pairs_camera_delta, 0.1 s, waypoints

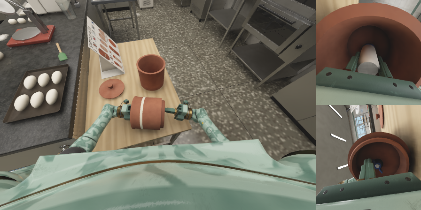R 34 26 598, -99 -17 -2, -10 47 88, 0. L -74 48 612, 100 6 -3, 0 -49 -87, 49. Base. Camera 651, 0 -48 -88

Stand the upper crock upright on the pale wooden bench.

R: position x=+1 y=+2 z=+24 rotation rx=+0.7 ry=+4.1 rz=+0.8 | L: position x=+2 y=+0 z=+0 rotation rx=+0.6 ry=+0.3 rz=+0.1 grip=-10 | base forward=+0 left=+0 turn_left=+0.0
